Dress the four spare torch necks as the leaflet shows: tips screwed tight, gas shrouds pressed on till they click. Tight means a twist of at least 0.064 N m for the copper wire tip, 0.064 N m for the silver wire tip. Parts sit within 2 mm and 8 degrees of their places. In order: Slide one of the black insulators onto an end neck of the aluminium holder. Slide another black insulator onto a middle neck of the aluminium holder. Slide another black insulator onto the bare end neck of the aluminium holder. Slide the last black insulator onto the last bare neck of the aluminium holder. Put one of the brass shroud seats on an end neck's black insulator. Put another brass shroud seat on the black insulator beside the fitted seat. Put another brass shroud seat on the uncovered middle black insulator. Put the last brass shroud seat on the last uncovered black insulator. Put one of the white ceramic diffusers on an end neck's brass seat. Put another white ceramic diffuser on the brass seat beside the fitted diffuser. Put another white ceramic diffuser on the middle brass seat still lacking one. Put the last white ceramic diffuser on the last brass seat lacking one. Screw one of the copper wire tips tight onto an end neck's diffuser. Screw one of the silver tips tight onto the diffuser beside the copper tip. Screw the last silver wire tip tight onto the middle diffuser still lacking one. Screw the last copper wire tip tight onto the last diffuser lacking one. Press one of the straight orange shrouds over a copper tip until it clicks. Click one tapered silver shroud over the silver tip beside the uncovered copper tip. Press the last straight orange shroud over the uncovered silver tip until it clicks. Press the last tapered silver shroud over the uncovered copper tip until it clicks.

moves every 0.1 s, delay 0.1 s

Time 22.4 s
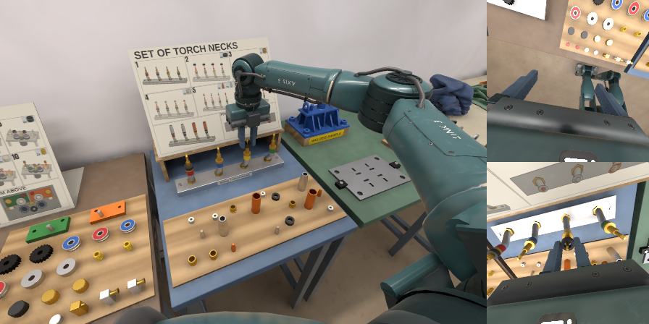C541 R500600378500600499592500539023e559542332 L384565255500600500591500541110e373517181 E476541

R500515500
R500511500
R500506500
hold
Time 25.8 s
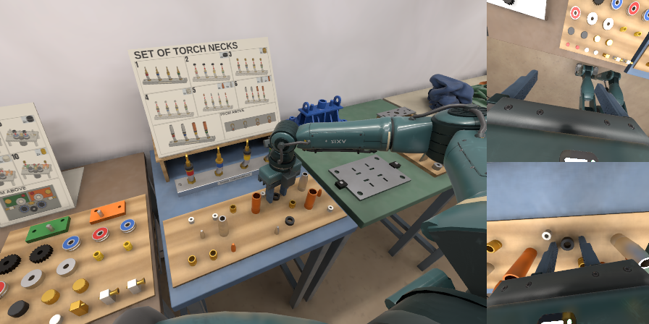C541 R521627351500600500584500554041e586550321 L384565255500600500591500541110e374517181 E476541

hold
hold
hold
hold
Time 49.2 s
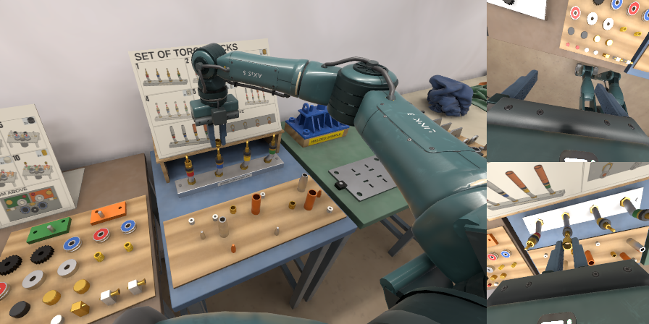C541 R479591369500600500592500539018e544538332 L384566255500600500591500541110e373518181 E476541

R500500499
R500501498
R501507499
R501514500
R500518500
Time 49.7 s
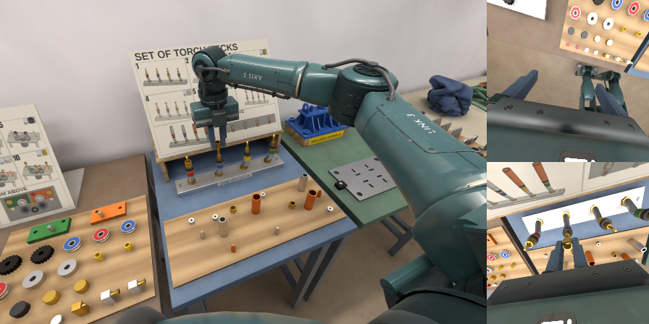C541 R480594369500600499592500539018e545539332 L384566255500600500591500541110e373518181 E476541

R500518500
R500515500
R500512500
R500509500
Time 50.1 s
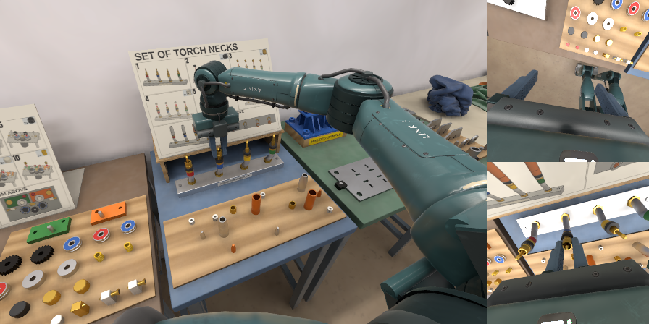C541 R480601369500600499592500539018e545542333 L384566255500600500591500541110e373518181 E476541

R500507500
R500504500
R500502500
hold
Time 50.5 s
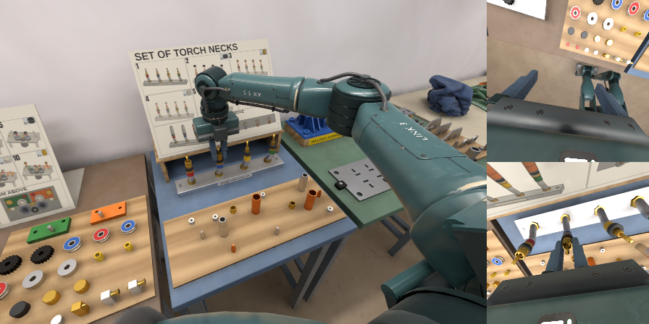C541 R480603369500600500592500539018e544543333 L384566255500600500591500541110e373518181 E476541

hold
R500501500500500500514
R500500500500500500511
hold
hold
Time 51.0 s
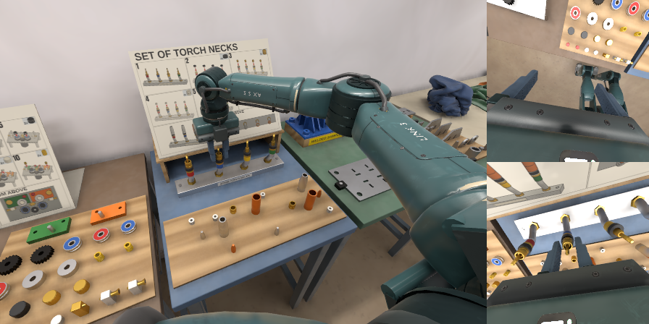C541 R480603368500600500592500539029e545543332 L384566255500600500591500541110e373518181 E476541

R502501495
R505504487
R508510478
R511517469
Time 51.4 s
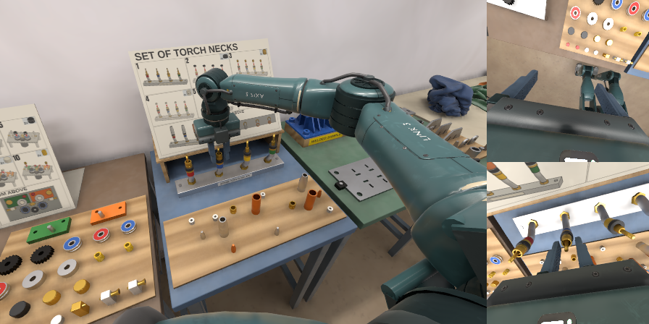C541 R481604365500600500592500539029e549544332 L384566255500600500591500541110e373518181 E476541

R513522464500500500506
R514524463
R513524466499500500500
R511522470e516507497
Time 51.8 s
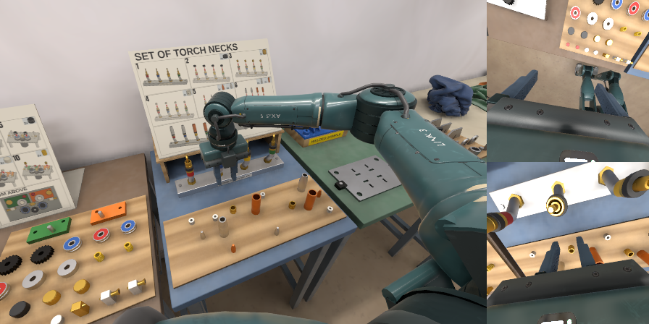C541 R487613349500600500592500539035e559548331 L384566255500600500591500541110e373518181 E476541

R508519476e510505498
R505515485
R503510493
hold
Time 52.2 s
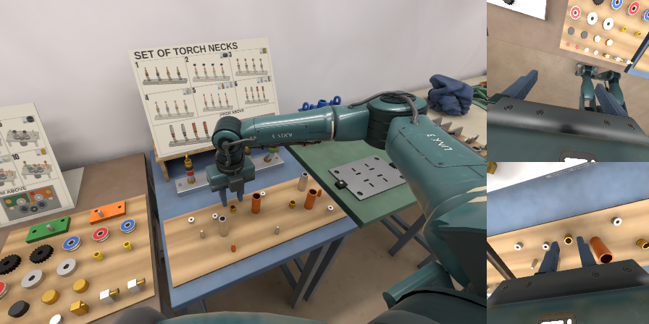C541 R490620340500600499592500539035e562550330 L384565255500600500591500541110e373517181 E476541

hold
R500500500
hold
R500504500
R500512500
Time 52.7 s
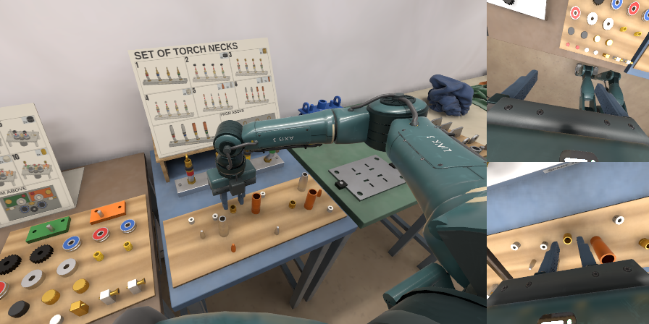C541 R490621340500600499592500539035e562550330 L384565255500600500591500541110e373517181 E476541

R500516500
R499513500
R500508500
hold
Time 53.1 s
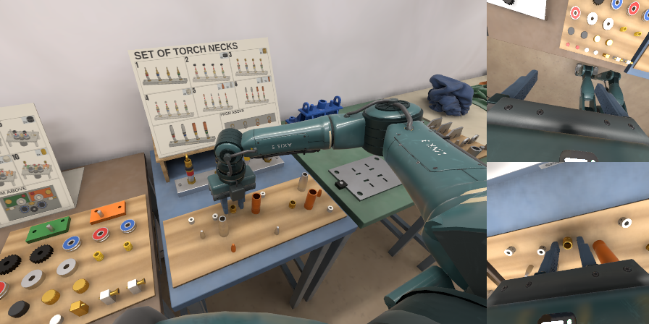C541 R490627340500600499592500539035e561553330 L384565255500600500591500541110e373517181 E476541

hold
R500500500500500500475
hold
hold
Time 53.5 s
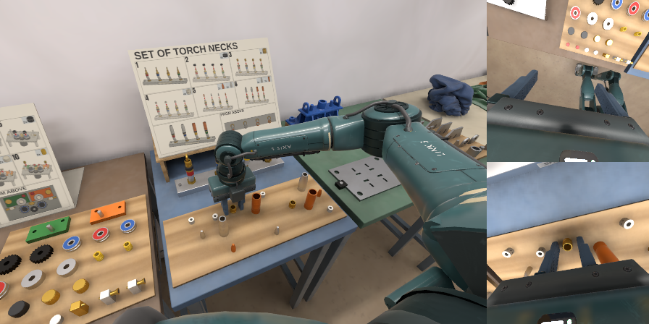C541 R490627340500600499592500539026e562553330 L384565255500600500591500541110e373517181 E476541

hold
hold
hold
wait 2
R500490503
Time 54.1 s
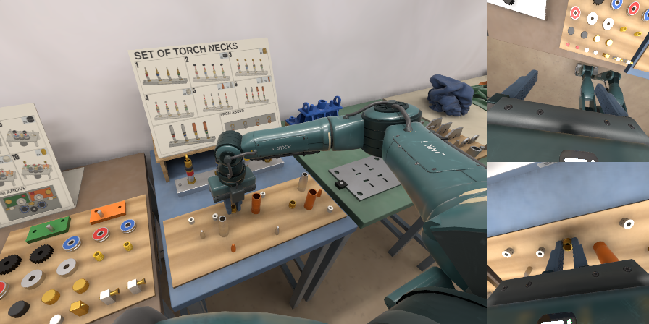C541 R490627340500600499592500539017e562553330 L384565255500600500591500541110e373517181 E476541

R501479507
R504470514
R506465521
R507464527
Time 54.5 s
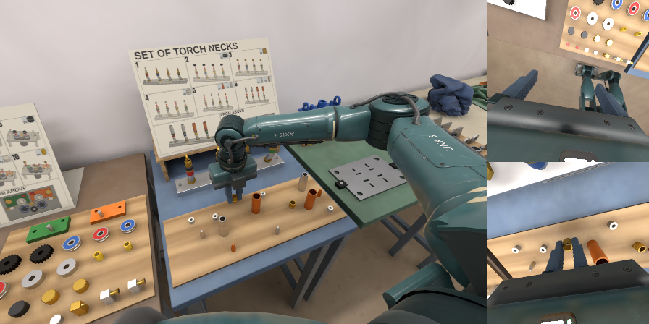C541 R491615346500600499592500539017e563547330 L384565255500600500591500541110e373517181 E476541

R508465529
R509467531
R509469533
R509471534
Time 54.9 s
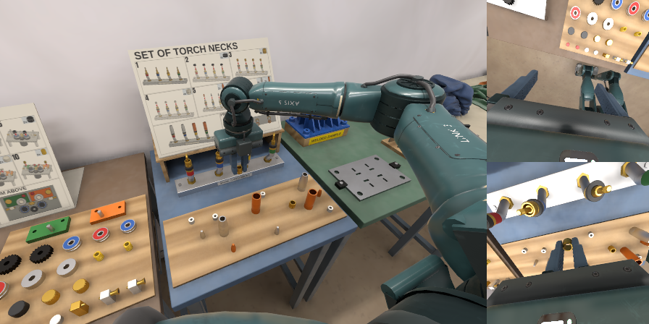C541 R495601360500600499592500539017e564541331 L384565255500600500591500541110e373517181 E476541

R509472534
R509476533
R508481530
R506492522
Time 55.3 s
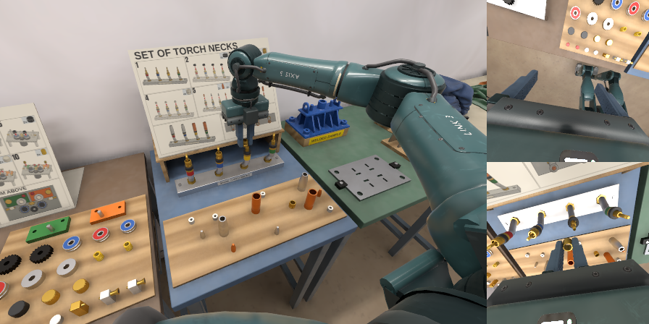C541 R499590374500600499592500539017e560537331 L384565255500600500591500541110e373517181 E476541

R504500514501500500500
R502502507
hold
R500500500
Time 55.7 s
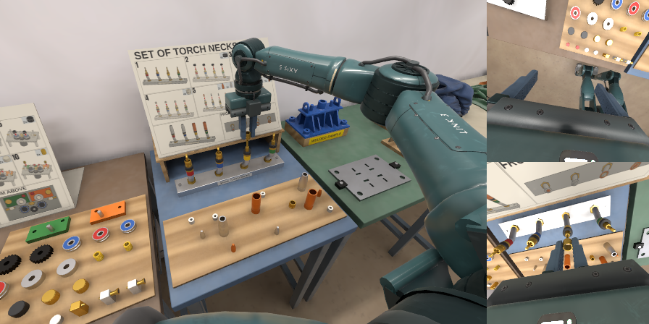C541 R500590378500600499592500539017e558537332 L384565255500600500591500541110e373517181 E476541

hold
R500501500
R500507500
R500514500
R500518500
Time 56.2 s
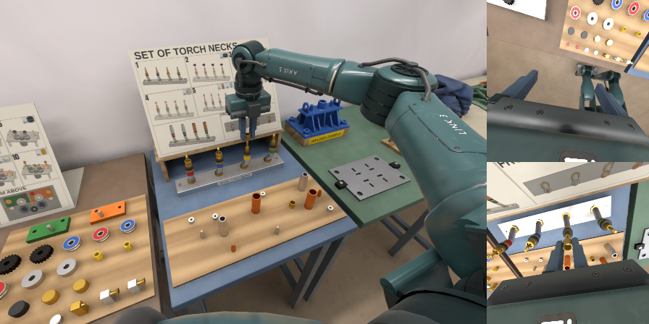C541 R500593378500600500592500539017e559539332 L384565255500600500591500541110e373517181 E476541

R500518500
R500515500
R500512500
R500510500
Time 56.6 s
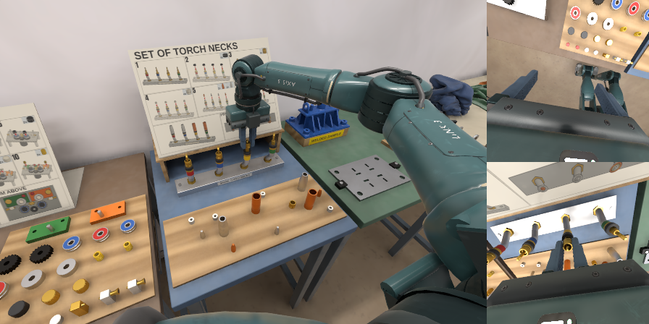C541 R500600378500600499592500539017e559542332 L384565255500600500591500541110e373517181 E476541

R500507500
R500504500
hold
hold
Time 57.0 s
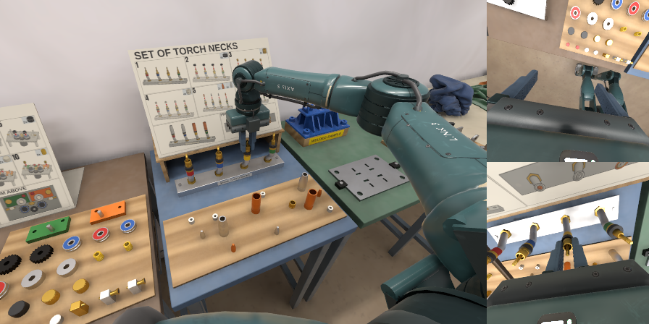C541 R500602378500600500592500539017e558543332 L384565255500600500591500541110e373517181 E476541

R500500500500500500515
R500500500500500500512
hold
hold
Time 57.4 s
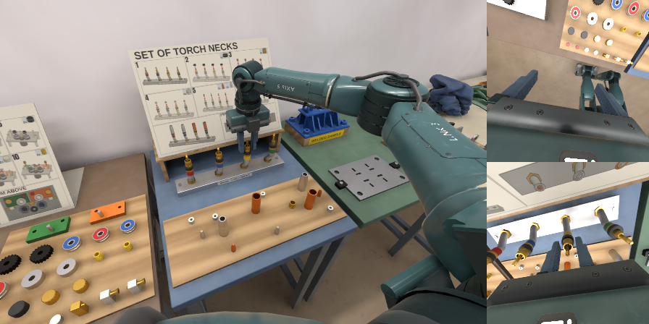C541 R500602378500600499592500539029e559543332 L384565255500600500591500541110e373517181 E476541

R501495498
R504487495
R511487488500499500500
R522498478500496500500e533496493
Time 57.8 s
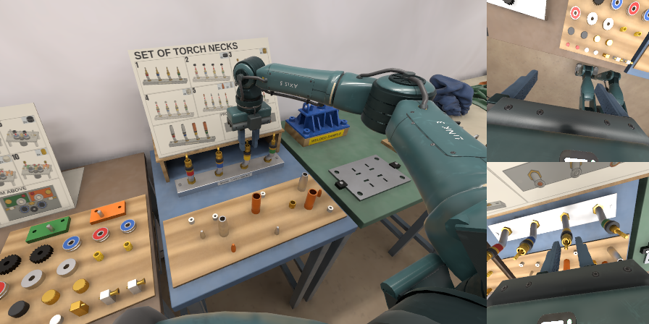C541 R502598375500600500592500540029e563541331 L384565255500600500591500541110e374517181 E476541

R529510471500493500500e540501490
R530517470499492500500e539504487
R528520470499490500506
R528521471499489500500
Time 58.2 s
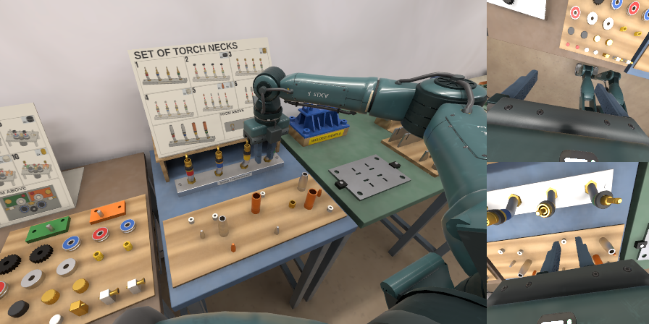C541 R515604362500600500586500551034e579542325 L384565255500600500591500541110e374517181 E476541

R528523471499489500500
R527524471500489500500
R525523474500490500500
R523522476499491500500
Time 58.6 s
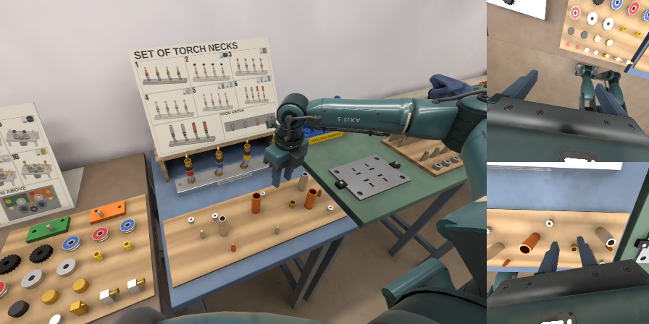C541 R526614350500600500577500564035e593545318 L384565255500600500591500541110e373517181 E476541

R518519482499494500500
R512514489
R506509494
R502504498
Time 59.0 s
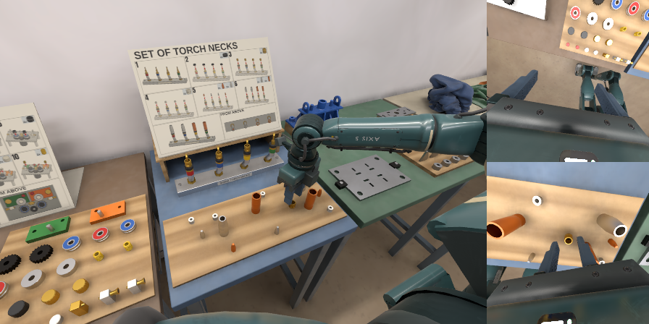C541 R532620344500600499573501568035e598546313 L384565255500600500591500541110e373517181 E476541

hold
R500500500
hold
R500505500
R500513500
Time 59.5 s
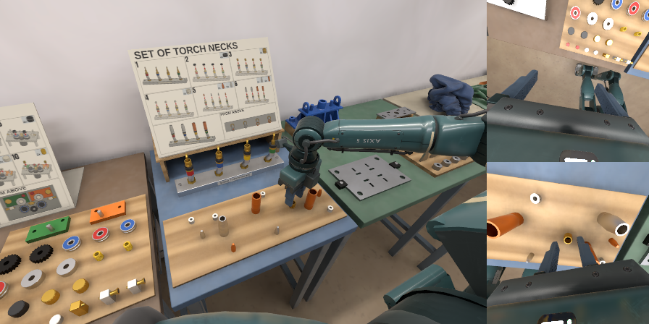C541 R532620344500600499573501568035e598547313 L384565255500600500591500541110e373517181 E476541

R500516500
R500512500
R500507500
R500503500
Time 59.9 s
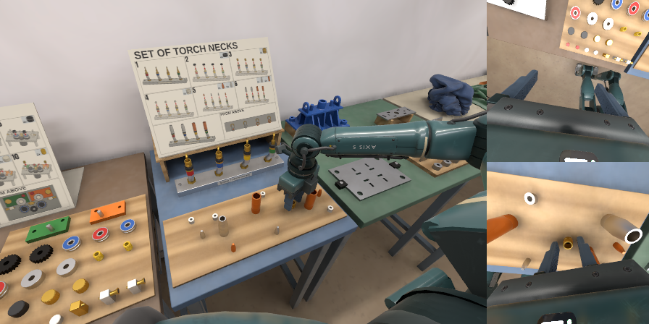C541 R532626344500600499573501568035e597548314 L384565255500600500591500541110e373517181 E476541

hold
R500500500501500500474
hold
R500501500
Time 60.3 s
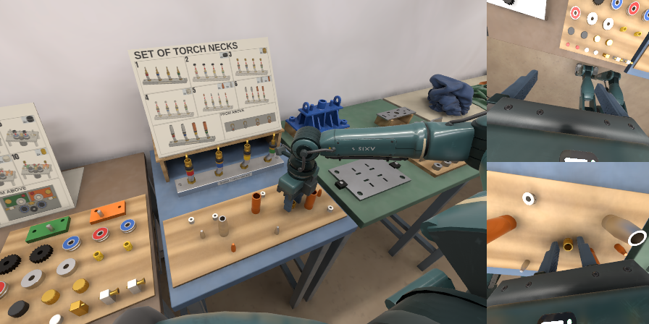C541 R532627344500600500573500568031e597549314 L384565255500600500591500541110e373517181 E476541

hold
hold
hold
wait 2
R498492507
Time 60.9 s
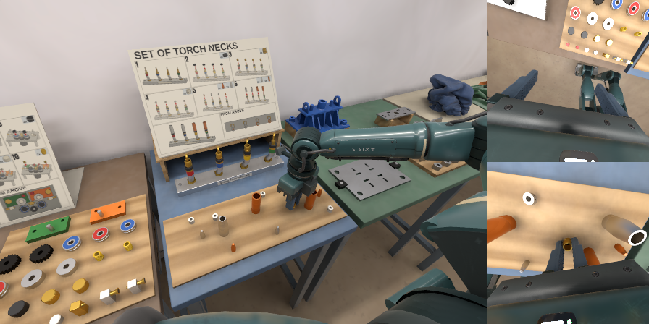C541 R532627344500600500573500568017e597549314 L384565255500600500591500541110e373517181 E476541

R496482514
R493473523500502500500
R492469529500505500500e487489511
R491467532500508500500
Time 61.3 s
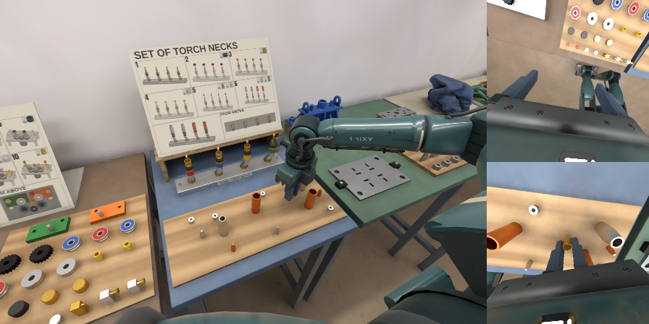C541 R530618351500600500575500566017e593546317 L384565255500600500591500541110e373517181 E476541

R491467533500510500500
R491467534500511500500
R491468534500511500500
R490469535500511500500
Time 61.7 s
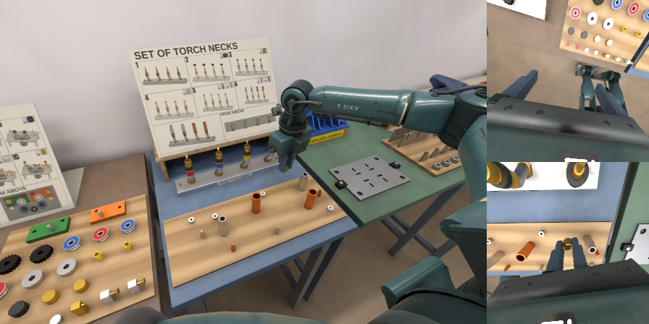C541 R526604366500600499584501554017e585542323 L384565255500600500591500541110e373517181 E476541

R490470535501510500500
R491473533501509499500
R492479529501507499500
R494489522501504500500
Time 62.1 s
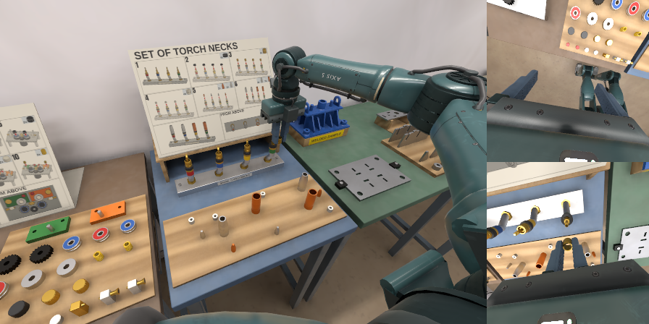C541 R522592381500600499591500541017e573538328 L384565255499600500591500541110e373517181 E476541

R496497514
R498500507
R499500502500500500500
hold
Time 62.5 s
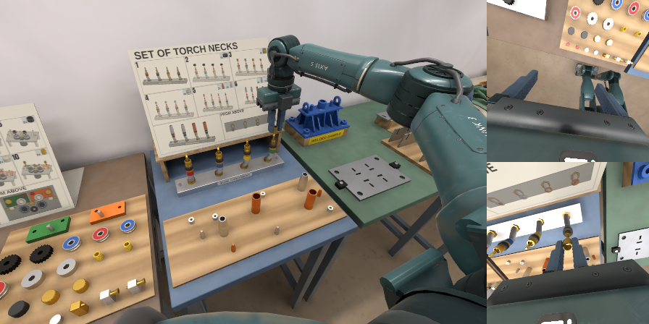C541 R521590386500600500592500539017e569537329 L384565255500600500591500541110e373517181 E476541

hold
R501508500
R501515500
R501518500
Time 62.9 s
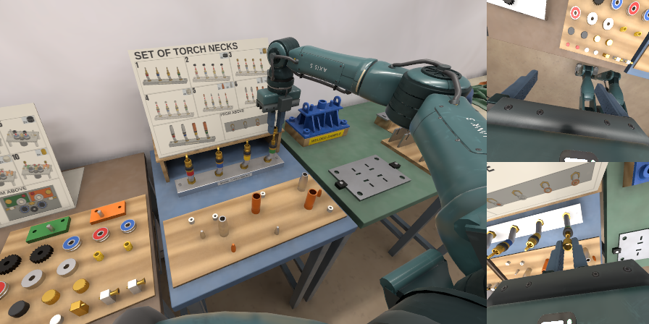C541 R521593386500600500592500539017e569538329 L384565255500600500591500541110e373517181 E476541

R500518500
R500516500
R500512500
R500509500
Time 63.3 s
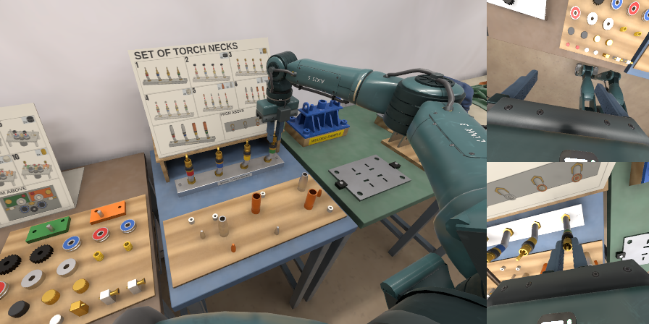C541 R521600386500600500592500539017e569542329 L384565255500600500591500541110e373517181 E476541

R500507500
R500504500
hold
hold
R500501500500500500515
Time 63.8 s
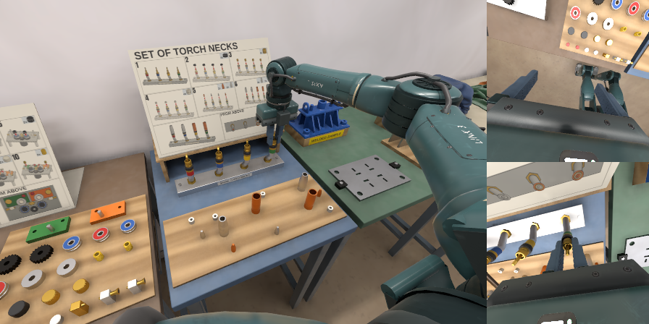C541 R521602386500600500592500539017e569542329 L384565255500600500591500541110e373517181 E476541

R500500500500500500512
hold
hold
R501494498
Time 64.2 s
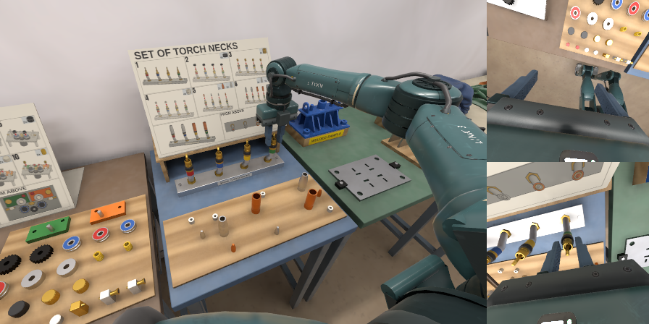C541 R521602386500600500592500539029e569542329 L384565255500600500591500541110e373517181 E476541

R504484495
R513480485e522489492
R524484471e539490484
R532493461499500500503
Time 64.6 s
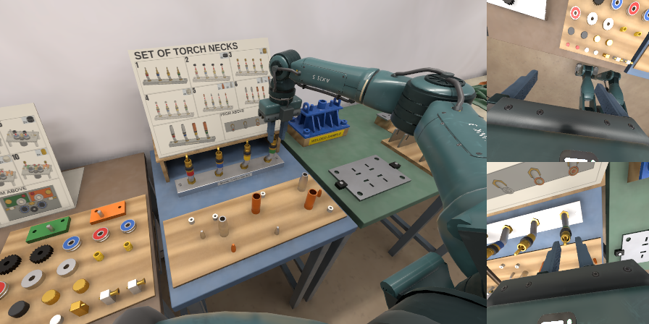C541 R524597383500600500592500539029e574540328 L384566255500600500591500541110e374517181 E476541

R534500458
R533504459
R533508459
R534512459
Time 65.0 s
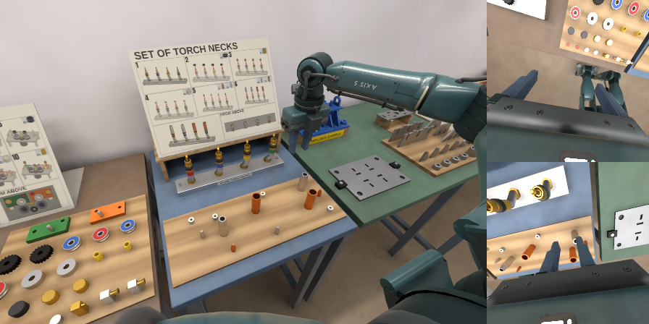C541 R539596363500600500592500539032e598540313 L384565255500600500591500541110e373517181 E476541

R533517460
R530523462
R528530466
R522535474
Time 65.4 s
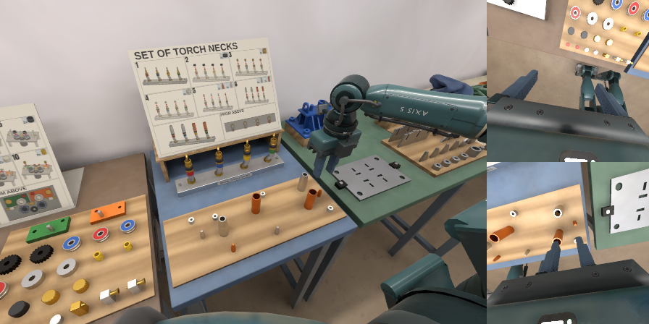C541 R553604346500600500592500539032e612542298 L384565255500600500591500541110e373517181 E476541

R514539484
R507535492
R503526497
R500515499
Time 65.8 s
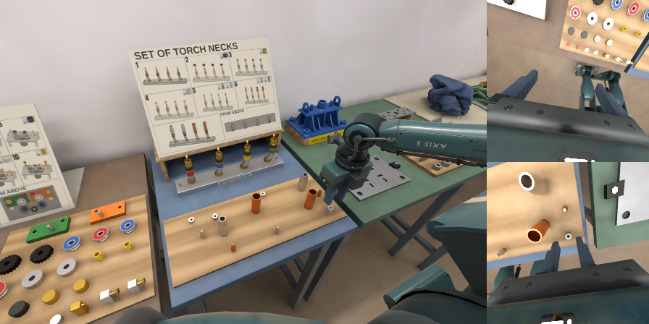C541 R558619340500600499592500539032e613543295 L384565255500600500591500541110e373517181 E476541

R500506500
hold
hold
R500507500
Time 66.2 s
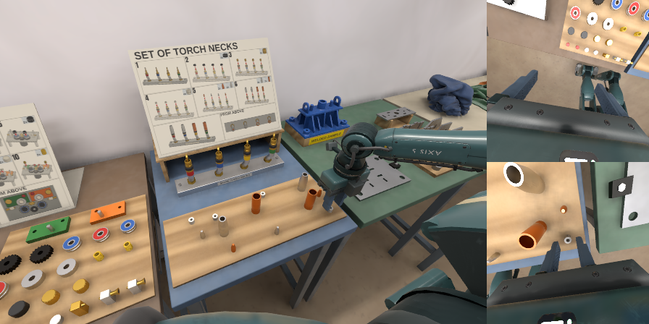C541 R558622340500600499592500539032e613544295 L384565255500600500591500541110e373517181 E476541

R500514500
R500513501
R500509500
R500505500
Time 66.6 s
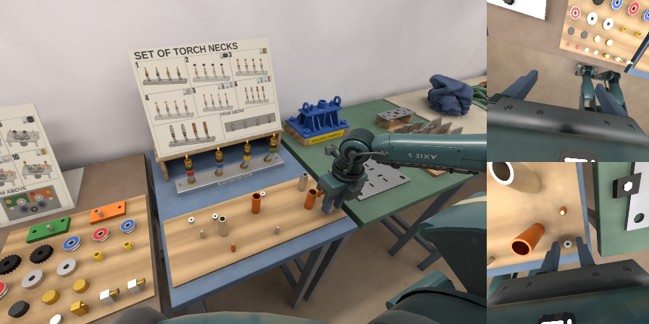C541 R558626340500600499592500539032e612544296 L384565255500600500591500541110e373517181 E476541

hold
hold
R500500500500500500476
hold
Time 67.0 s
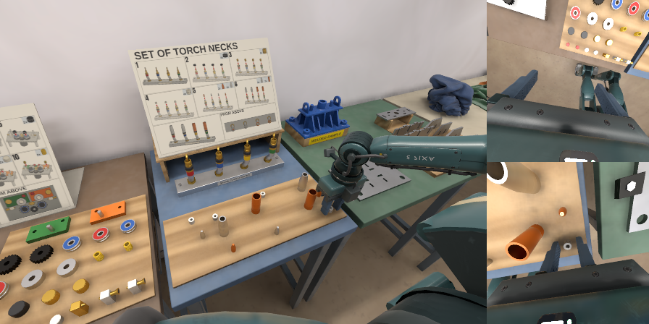C541 R558627340500600499592500539029e612545297 L384565255500600500591500541110e373517181 E476541

hold
hold
hold
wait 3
R498489502
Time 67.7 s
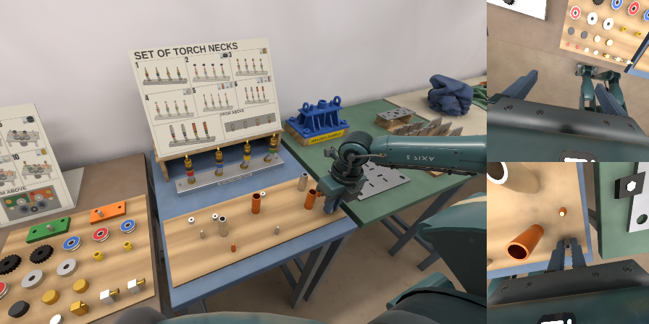C541 R558627340500600499592500539014e612545297 L384565255500600500591500541110e373517181 E476541

R495477505
R488467513
R482463521
R477463528500500500500e483494524 Le500501500
